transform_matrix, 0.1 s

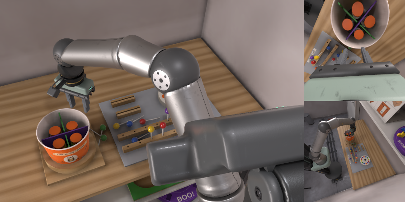R 575 225 189, 0 0 -100, 70 71 0, 43. Camera -118 286 944, 61 -28 -74, -39 -92 3
matrix: -0.712 0.703 0.003 0.575 0.703 0.712 -0.002 0.225 -0.003 0.000 -1.000 0.189; gripper: 0.043

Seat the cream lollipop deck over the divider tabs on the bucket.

matrix: -0.711 0.703 0.000 0.584 0.703 0.711 -0.003 0.171 -0.002 -0.002 -1.000 0.187
